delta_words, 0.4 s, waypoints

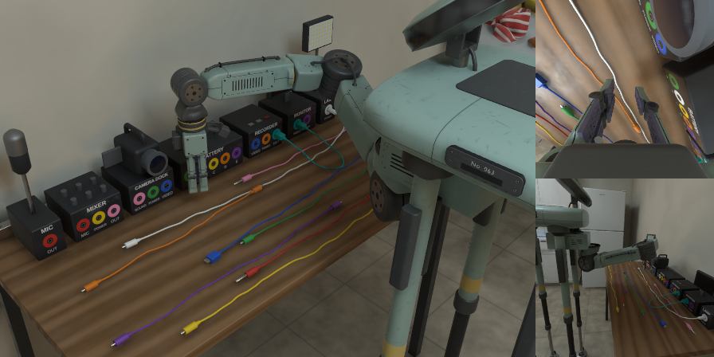R -169 820 1228, 1 100 0, -24 0 97, 34. Base. Camera 905, 0 55 83, 100 0 0

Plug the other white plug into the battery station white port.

R left 113 down 26 near 116 ccw 17 B500500500
